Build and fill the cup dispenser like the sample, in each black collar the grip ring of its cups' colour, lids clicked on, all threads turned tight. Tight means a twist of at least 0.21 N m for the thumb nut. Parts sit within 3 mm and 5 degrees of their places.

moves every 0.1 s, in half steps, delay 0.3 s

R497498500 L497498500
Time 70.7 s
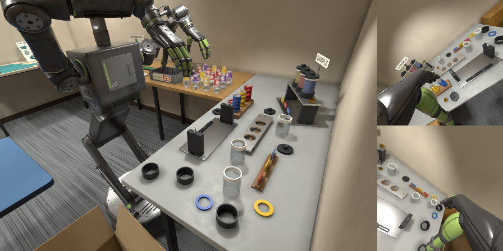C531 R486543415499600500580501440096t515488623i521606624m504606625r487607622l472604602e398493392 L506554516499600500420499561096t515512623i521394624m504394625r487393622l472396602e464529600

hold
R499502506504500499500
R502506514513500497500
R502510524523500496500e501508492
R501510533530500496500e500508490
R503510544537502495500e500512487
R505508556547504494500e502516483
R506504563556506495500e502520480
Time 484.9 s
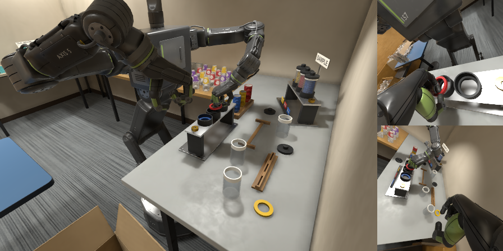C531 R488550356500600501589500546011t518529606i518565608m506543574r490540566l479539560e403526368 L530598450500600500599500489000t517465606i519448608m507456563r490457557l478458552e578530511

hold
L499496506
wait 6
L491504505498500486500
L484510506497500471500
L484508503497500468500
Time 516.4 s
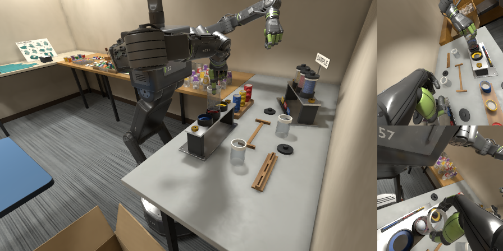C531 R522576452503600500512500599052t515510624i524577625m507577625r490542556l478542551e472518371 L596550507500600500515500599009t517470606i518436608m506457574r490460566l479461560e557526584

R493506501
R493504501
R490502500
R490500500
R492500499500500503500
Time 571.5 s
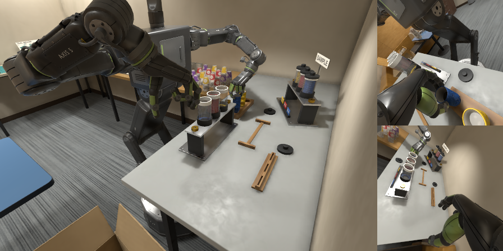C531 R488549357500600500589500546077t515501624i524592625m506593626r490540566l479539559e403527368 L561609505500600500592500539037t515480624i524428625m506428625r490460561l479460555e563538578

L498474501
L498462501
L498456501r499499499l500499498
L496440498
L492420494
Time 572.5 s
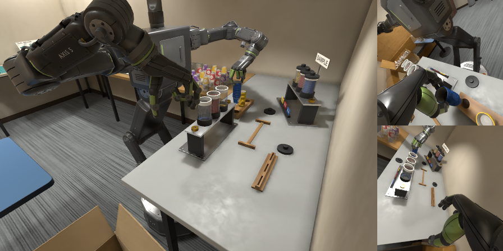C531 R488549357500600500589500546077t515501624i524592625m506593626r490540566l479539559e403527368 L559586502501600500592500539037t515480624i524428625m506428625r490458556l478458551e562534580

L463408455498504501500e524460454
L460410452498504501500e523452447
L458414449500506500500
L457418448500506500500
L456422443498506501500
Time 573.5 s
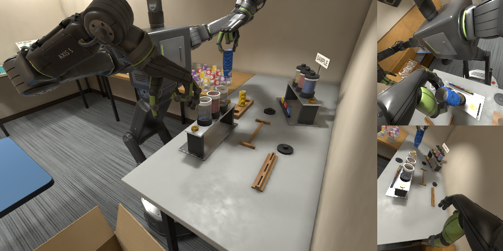C531 R488550357500600500589500546077t515501624i524592625m506593626r490540566l479539559e403528368 L538538472501600501596499528037t515480624i524428625m506428625r490458556l478458551e573509547

L438500422500508500500
L439514421500510500500e493502394
L439522421498510501500
L444528429498508501500
L453534443497506500500
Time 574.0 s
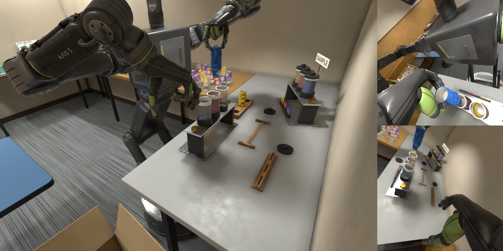C531 R488549357500600500589500546077t515501624i524592625m506593626r490540566l479539559e403528368 L521534450501600501598499520037t515480624i524428625m506428625r490458556l478458551e572502519

L468542462
L487546485e499516477
L498536501500500500500e502510493
L501516504
hold
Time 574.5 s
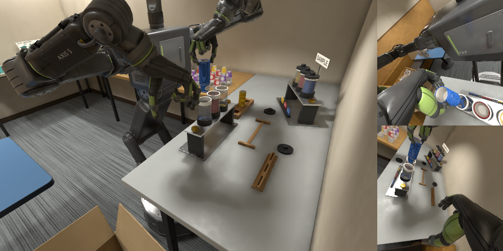C531 R488549357500600500589500546077t515501624i524592625m506593626r490540566l479539559e403528368 L510545436500600501599499515037t515480624i524428625m506428625r490458556l478458551e569506502

hold
L498498504
hold
L501498504
hold
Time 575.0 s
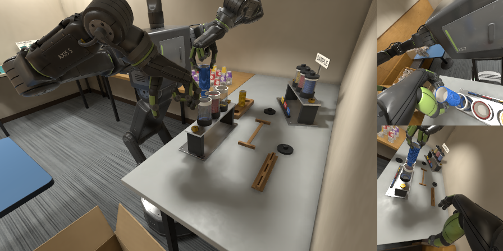C531 R488549357500600500589500546077t515501624i524592625m506593626r490540566l479539559e403528368 L511547436500600501599499515037t515480624i524428625m506428625r490458556l478458551e569506502

hold
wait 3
L499498506
hold
hold
hold
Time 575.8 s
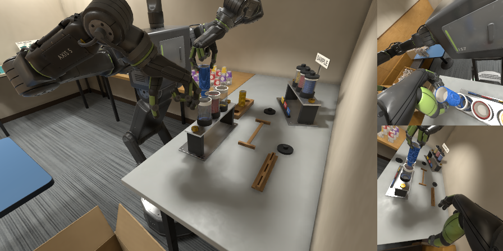C531 R488549357500600500589500546077t515501624i524592625m506593626r490540566l479539559e403528368 L511547436500600501599499515037t515480624i524428625m506428625r490458556l478458551e570506503

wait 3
L500518503497500500500
L498538501
L500548503
L500548503e506518498
L500540503
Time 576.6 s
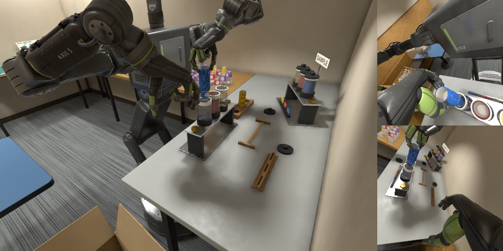C531 R488549357500600500589500546077t515501624i524592625m506593626r490540566l479539559e403528368 L511551436500600500599500515037t515480624i524428625m506428625r490458556l478458551e571509503

L498532504
L498536504
L500544503
L500550503
L500552503e505522496
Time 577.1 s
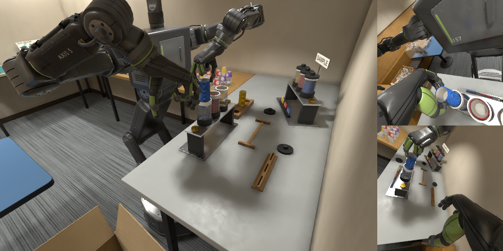C531 R488549357500600500589500546077t515501624i524592625m506593626r490540566l479539559e403528368 L510563436500600500599500515037t515480624i524428625m506428625r490458556l478458551e572514502

L500550503e503520495
L500544503e503522495
L500526503e502516496
hold
hold
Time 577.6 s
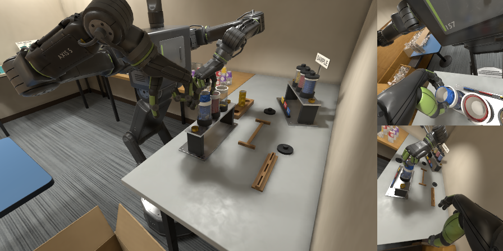C531 R488549357500600500589500546077t515501624i524592625m506593626r490540566l479539559e403528368 L511575436500600500599500515037t515480624i524428625m506428625r490458556l478458551e573519501

L498498504
Lt501492499i499504499m500504498
L500496503t500497500i500501500m500501500
Lt500501500i500499500m500499500
L500494503t500503500i500497500m500497500
Lt500505500i500495500m500495500
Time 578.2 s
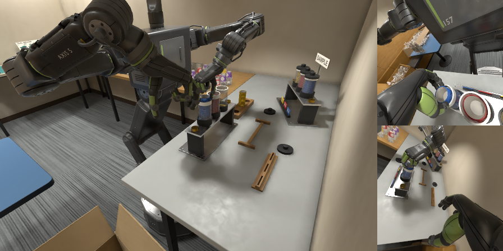C531 R488549357500600500589500546077t515501624i524592625m506593626r490540566l479539559e403528368 L511578436500600500599500515038t515481624i524428625m506428625r490458556l478458551e573521501

L500492503t500511500i500488500m500488500r500500503l500501504
L500490503t500508500r500501504l500501503
L500492503m500493500r500502507l501502506
Lr500500504l500501503
Lr500500504
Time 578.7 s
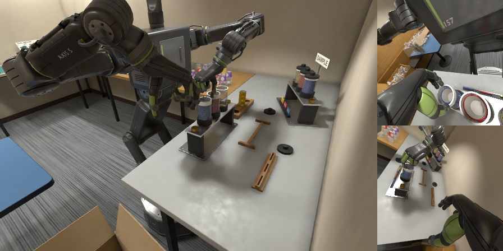C531 R488549357500600500589500546077t515501624i524592625m506593626r490540566l479539559e403528368 L511577436500600500599500515055t515489624i524419625m506419625r490458557l478459552e573520501

Lr500500502l500500502
L501494507r500500502
L511478519500498500500r500500502
L525464536500496500500l501500502
L544468562498494501500r500501501e520486577
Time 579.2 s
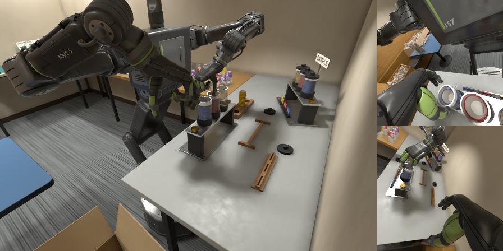C531 R488549357500600500589500546077t515501624i524592625m506593626r490540566l479539559e403528368 L511576436500600500599500515062t515492624i524415625m506415625r490459564l478461557e573520501

L558482582500494500500r500501501e522496599
L565494591500492500500e518508610
L565500591500492500500e511512613
L566502588500492500500e502516612
L566504588503494500500e494518609
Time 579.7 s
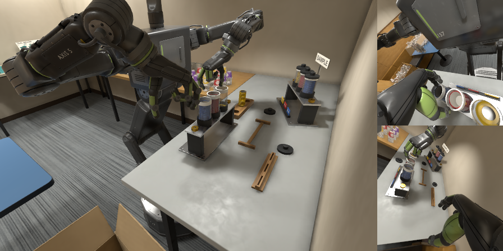C531 R488549357500600500589500546077t515501624i524592625m506593626r490540566l479539559e403528368 L523570453500600499598500520062t515492624i524415625m506415625r490460566l479461559e578519523

L565506591503494500500
L565504591502494499500
L566504588502494499500
L566504588502492499500
L566504588500492500500e460516583
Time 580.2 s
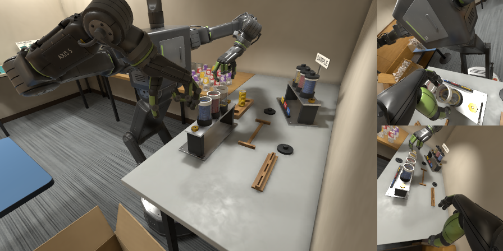C531 R488549357500600500589500546077t515501624i524592625m506593626r490540566l479539559e403528368 L541571477500600499596500527062t515492624i524415625m506415625r490460566l479461560e575524554

L566504588500492500500
L566504588502492499500
L566504588502494499500
L564506587502494499500
L562514584502494499500
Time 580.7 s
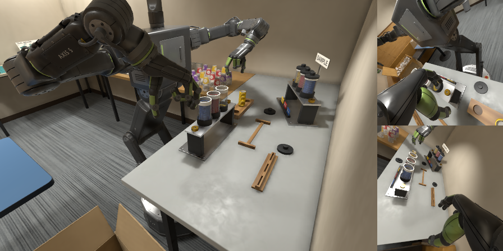C531 R488549357500600500589500546077t515501624i524592625m506593626r490540566l479539559e403528368 L558573500500600499594501534062t515492624i524415625m506415625r490460566l479461560e563530577

L554534572503494500500
L542556556503494500500
L524574532
L512580514
L503576503
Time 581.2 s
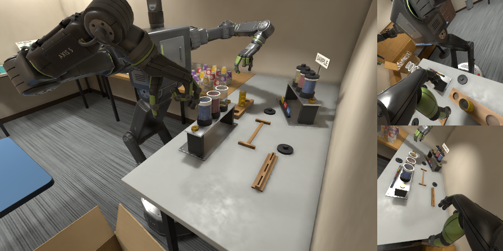C531 R488549357500600500589500546077t515501624i524592625m506593626r490540566l479539559e403528368 L572578519499600499592501539062t515492624i524415625m506415625r490460566l479461560e556534586

L500562500500500497500
L498534501
L498512501
hold
hold
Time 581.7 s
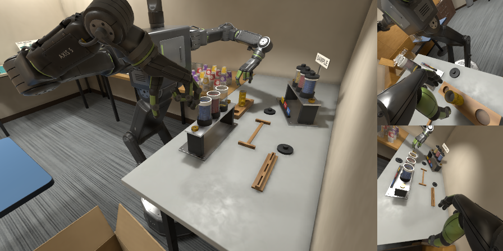C531 R488549357500600500589500546077t515501624i524592625m506593626r490540566l479539559e403528368 L575598522500600500592500540062t515492624i524415625m506415625r490460566l479461560e555536586

hold
hold
L497498500
hold
L497498500
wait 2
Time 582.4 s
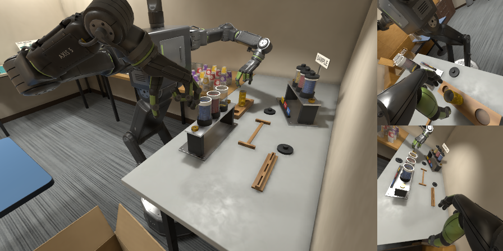C531 R488549357500600500589500546077t515501624i524592625m506593626r490540566l479539559e403528368 L575598522500600500592500540062t515492624i524415625m506415625r490460566l479461560e555536586

hold
L494522502t500496500i500502500m500501500
L491546502t500492500i499504500m500503500r500500498l500500499
L494552502t500497500i500502500m500501500r500500499l500501500
L498544501500500500500m500502500r500500501
L498524501t500503500r500500501l500500501
L498506501t500502500
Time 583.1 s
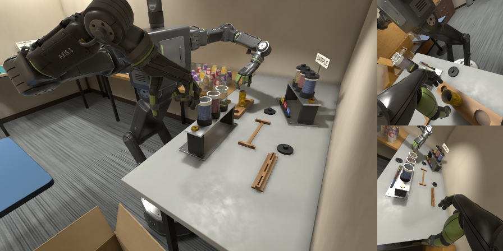C531 R488549357500600500589500546077t515501624i524592625m506593626r490540566l479539559e403528368 L574605522500600500592500540055t515487624i524417625m506416625r490460565l479461559e556537586

hold
hold
L498500501t500495500i500505500m500505500
L498502501
L498502501t500495500i500505500m500505500
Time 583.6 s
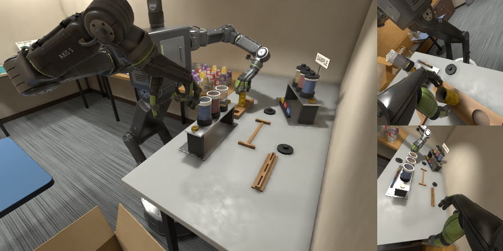C531 R488549357500600500589500546077t515501624i524592625m506593626r490540566l479539559e403528368 L574610522500600500592500540056t515489624i524417625m506417625r490460566l478461560e557538585

Lt500496500i500505500m500505500
Lt500496500i500505500m500505500
Lt500496500i500505500m500505500
Lt500496500i500505500m500505500
Lt500496500i500504500m500505500
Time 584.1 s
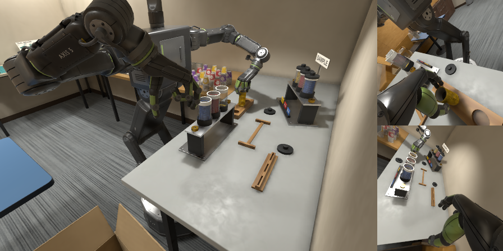C531 R488549357500600500589500546077t515501624i524592625m506593626r490540566l479539559e403528368 L574610522500600500592500540044t515483624i524424625m506424625r490460566l478461560e557538585

Lt500496500i500504500m500502500
Lt500501500i500505500m500499500
Lt500498500i499500500m500502499
Lt500494499i499501500m500505499r500500499l500500499
Lt501488498i499502499m500506498r500500497l501500497
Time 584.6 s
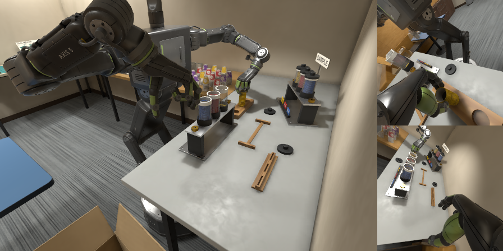C531 R488549357500600500589500546077t515501624i524592625m506593626r490540566l479539559e403527368 L574610522500600500592500540035t515480624i524430625m506429626r490460566l478461560e557538585

Li500504499
Li500505499m500506498r500500497l501499497
Lt500490498r500500497l501500497
Lr500500497
L498496501t500489498m500507498r500500497l500500498
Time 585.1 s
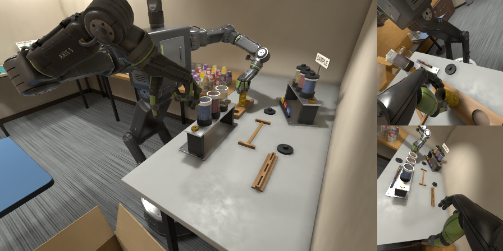C531 R488549357500600500589500546077t515501624i524592625m506593626r490540566l479539559e403528368 L574610522500600500592500540033t516478624i524431625m506430625r490460564l479461557e557538585

L498482501r500500497l500500498
L498466501l500500498
L498456501r500499497l500499498
L496448498
L492428491500502500500
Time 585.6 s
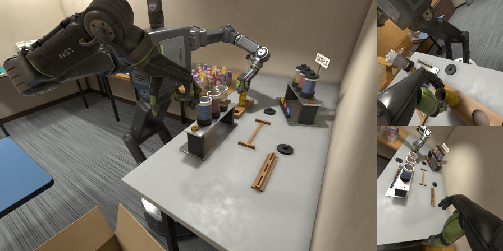C531 R488549357500600500589500546077t515501624i524592625m506593626r490540566l479539559e403528368 L574608522500600500592500540032t515478624i524432625m506430625r490460559l479460554e556537586

L486410483501506502500
L477404472501508502500t501488498r499499499l500499499
Re501500502 L468402462500510500500e517478483
L462406454500512500500
L461408449500514500500r500498499
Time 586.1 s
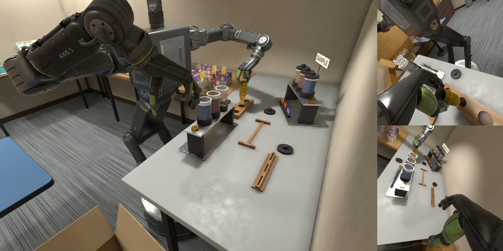C531 R488549357500600500589500546077t515501624i524592625m506593626r490540566l479539559e403527368 L572589519500600500593500537032t515478624i524432625m506430625r490459557l479459552e556535586

L458412446498516501500
L457416445498516501500
L453422440501516502500e537460441
L450426437501518502500e535450432
L447434433500520500500
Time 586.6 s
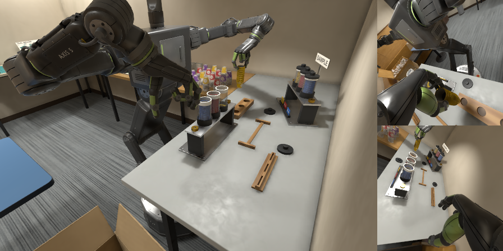C531 R488549357500600500589500546077t515501624i524592625m506593626r490540566l479539559e403528368 L562565506500600500597500525032t516478624i524432625m506430625r490457556l478458551e564528576

L443444428498520501500
L440458422498520501500
L437468417500522500500e521456397
L437480417500524500500e513458393
L438488422498522501500
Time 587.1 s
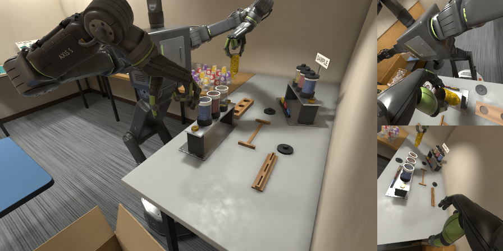C531 R488549357500600500589500546077t515501624i524592625m506593626r490540566l479539559e403528368 L548547487500600501600500508032t516478624i524432625m506430625r490457556l478458551e573516554

L455508446498516501500
L475524474
L491520492498502501500
L498508501
hold
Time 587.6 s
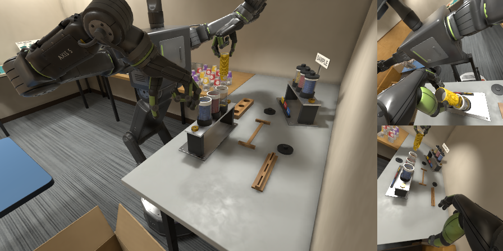C531 R488550356500600500589500546077t515501624i524592625m506593626r490540566l479539559e403528368 L534545467500600502599500489032t516478624i524432625m506430625r490457556l478458551e576510532

hold
L498500501499500498500
hold
hold
hold
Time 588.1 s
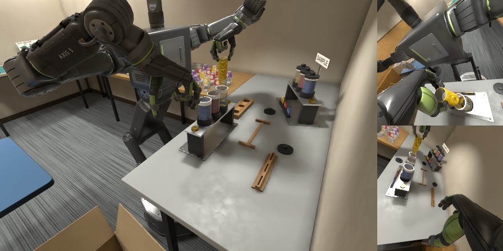C531 R488549357500600500589500546077t515501624i524592625m506593626r490540566l479539559e403528368 L533548467500600501599500489032t516478624i524432625m506430625r490457556l478458551e576511531

hold
hold
L501498504
L499498506
L499498506
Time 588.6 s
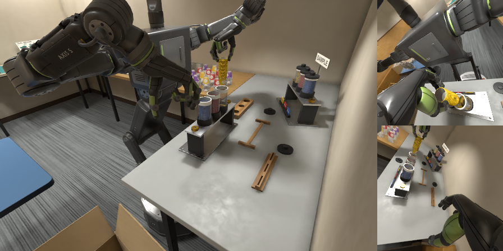C531 R488549357500600500589500546077t515501624i524592625m506593626r490540566l479539559e403528368 L533548467500600501599500489032t516478624i524432625m506430625r490457556l478458551e576511531

hold
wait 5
L498518504
L497538505497500500500
L498548504e506518511
L500548503
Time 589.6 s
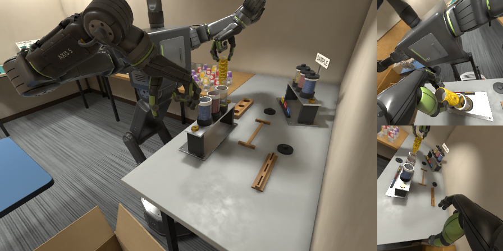C531 R488549357500600500589500546077t515501624i524592625m506593626r490540566l479539559e403528368 L534548467500600501599500489032t516478624i524432625m506430625r490457556l478458551e576511531

L500538503
L498532504
L500534503
L500542503
L501548504e504518502
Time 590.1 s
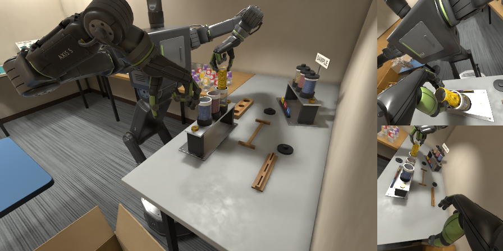C531 R488549357500600500589500546077t515501624i524592625m506593626r490540566l479539559e403528368 L533561467500600500599500489032t516478624i524432625m506430625r490457556l478458551e578516532

L501552504
L500550503
L498544504
L498526504
hold
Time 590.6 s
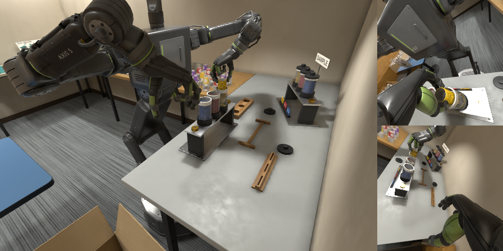C531 R488549357500600500589500546077t515501624i524592625m506593626r490540566l479539559e403528368 L533574467500600500599500489032t516478624i524432625m506430625r490457556l478458551e579522532

L500498503
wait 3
Lt500494499i499502499m500503499
L500496503t500501500i500501500m500501500
L500494503t500502500i500498500m500498500
Lt500504500i500496500m500496500
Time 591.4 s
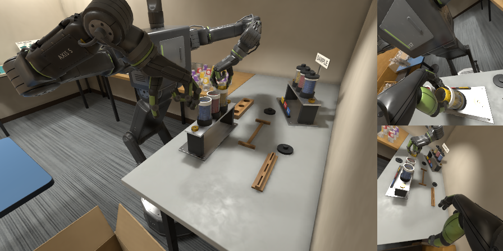C531 R488549357500600500589500546077t515501624i524592625m506593626r490540566l479539559e403528368 L533578467500600500599500489032t516478624i524432625m506430625r490457556l478458551e579524532

L500492503t500509500i500487500m500489500r500501502l500501501
L500490503t500510500i500487500m500489500r500504503l501503503
Lt500507500i500491500r500501505l501502505
Lt500502500m500497500r500501504
Lr500498505
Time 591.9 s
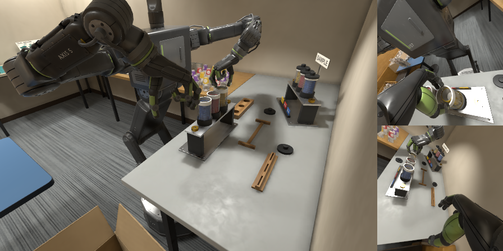C531 R488549357500600500589500546077t515501624i524592625m506593626r490540566l479539559e403528368 L533576467500600500599500489051t515487625i524421625m506420625r490458557l478460552e579524532

Lr500501505l500500502
L499494506
L500476518r500501503l500500502
L502460540e495480541
L505472571l500500502e492490575
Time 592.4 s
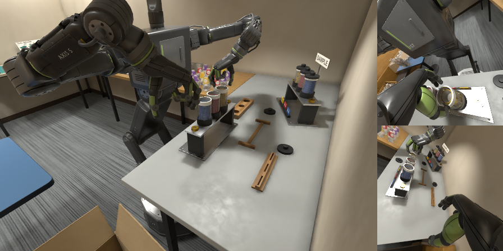C531 R488549357500600500589500546077t515501624i524592625m506593626r490540566l479539559e403528368 L533576467500600500599500489056t515489624i524418625m506417625r490460565l478461557e579524532

L508496597e486508595
L509524604e479524600
L509544599e474532600
L508560587e470536590
L506570579503500500500
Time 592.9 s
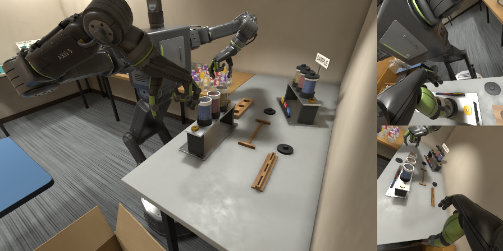C531 R488549357500600500589500546077t515501624i524592625m506593626r490540566l479539559e403528368 L535573486500600499599500489056t515489624i524418625m506417625r490460566l478461559e575524553

L506576573
L507580567
L504582561
L504578554
L502576543
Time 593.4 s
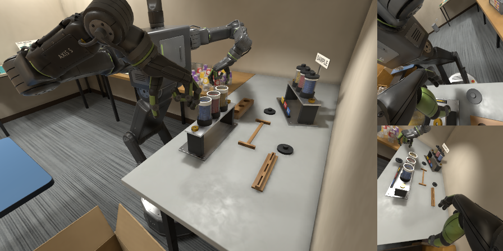C531 R488549357500600500589500546077t515501624i524592625m506593626r490540566l479539559e403527368 L537592507500600500599500489056t515489624i524418625m506417625r490460566l478461559e566534574

L503570532502500499500
L501562517
L501558507
L500552503
L500546503
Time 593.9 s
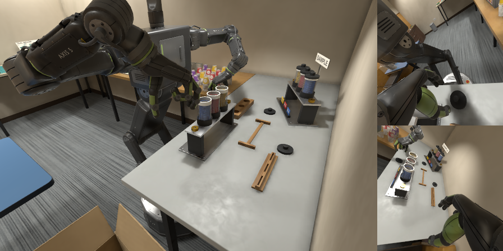C531 R488549357500600500589500546077t515501624i524592625m506593626r490540566l479539559e403527368 L537611517500600500599500489056t515489624i524418625m506417625r490460566l478461559e561538580

L500528503
hold
hold
L498498501
hold
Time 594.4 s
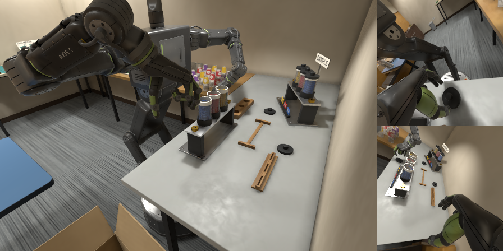C531 R488549357500600500589500546077t515501624i524592625m506593626r490540566l479539559e403527368 L537622517500600500599500489056t515489624i524418625m506417625r490460566l478461559e563542577

hold
hold
hold
L497498500
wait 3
L494500499t500495500i500505500m500505500
L492500499e506494492
Lt500495500i500505500m500505500e505494493
Lt500496500i500504500m500505500
